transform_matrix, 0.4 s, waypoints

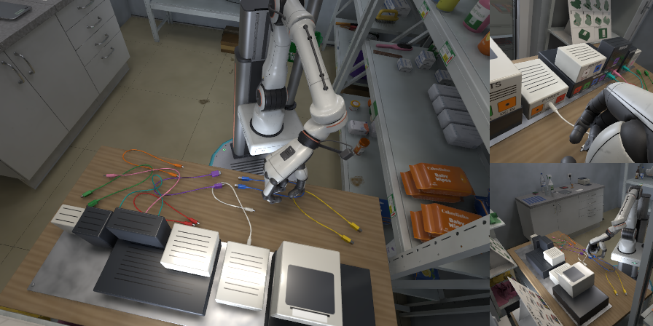R 554 -113 127, 30 7 -95, 10 -99 -4, 9, tips 24 44 155, 25 89 157, 8 61 105, -14 57 94, -30 55 85. Base. Camera 844 -350 810, -54 18 -82, 23 97 5
matrix: 0.948 0.097 0.304 0.554 0.081 -0.995 0.065 -0.113 0.309 -0.037 -0.950 0.127; gripper: 0.009; thumb: 0.024 0.044 0.155; index: 0.025 0.089 0.157; middle: 0.008 0.061 0.105; ring: -0.014 0.057 0.094; little: -0.030 0.055 0.085
base: 0.000 0.000 0.000

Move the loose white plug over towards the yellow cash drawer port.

matrix: 0.797 0.536 0.279 0.527 0.493 -0.844 0.213 -0.170 0.349 -0.032 -0.936 0.102; index: 0.025 0.088 0.157; middle: 0.008 0.061 0.106; little: -0.030 0.055 0.084
